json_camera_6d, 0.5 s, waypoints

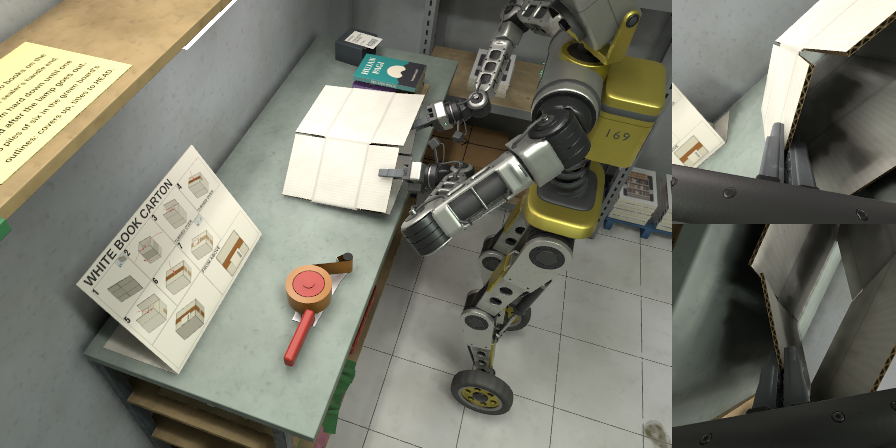R 213 -282 1585, -90 26 34, -38 -13 -91, 3. L 127 -133 1422, -87 -10 48, 47 15 87, 3. Base. Camera 1082, 0 -66 -75
{"right": {"position": [0.213, -0.282, 1.585], "rotation": [0.196, 0.956, -0.221, -0.382, -0.133, -0.915], "gripper": 0.003}, "left": {"position": [0.127, -0.133, 1.422], "rotation": [0.160, -0.984, 0.083, 0.466, 0.150, 0.872], "gripper": 0.003}, "base": [0.000, 0.000, 0.000]}

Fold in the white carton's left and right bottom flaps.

{"right": {"position": [0.188, -0.339, 1.535], "rotation": [0.467, 0.867, 0.173, -0.519, 0.427, -0.740], "gripper": 0.000}, "left": {"position": [0.090, -0.183, 1.364], "rotation": [-0.163, -0.902, -0.400, 0.603, -0.412, 0.684], "gripper": 0.000}, "base": [0.000, 0.000, 0.000]}
